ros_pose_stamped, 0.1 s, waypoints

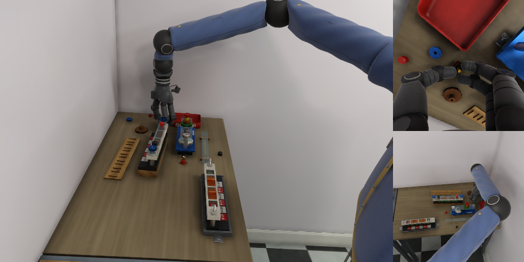R 948 -307 21, -1 -1 -100, -89 45 0, 4, tips 0 -16 159, 15 14 161, -15 8 158. Base. Camera 265 726 611, 40 -80 -45, -87 -48 8
pose: {position: {x: 0.9481, y: -0.3067, z: 0.0210}, orientation: {x: 0.525, y: -0.851, z: 0.002, w: 0.004}}
gripper: {position: 0.0038}
thumb: {thumb_x: 0.0000, thumb_y: -0.0155, thumb_z: 0.1591}
index: {index_x: 0.0152, index_y: 0.0141, index_z: 0.1614}
middle: {middle_x: -0.0152, middle_y: 0.0076, middle_z: 0.1580}
base: {forward: 0.0000, left: 0.0000, turn_left: 0.000}

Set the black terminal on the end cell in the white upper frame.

pose: {position: {x: 0.9483, y: -0.3061, z: 0.0526}, orientation: {x: 0.526, y: -0.851, z: 0.000, w: 0.004}}
gripper: {position: 0.0000}
thumb: {thumb_x: 0.0000, thumb_y: -0.0101, thumb_z: 0.1560}
index: {index_x: 0.0152, index_y: 0.0071, index_z: 0.1577}
middle: {middle_x: -0.0152, middle_y: 0.0073, middle_z: 0.1578}
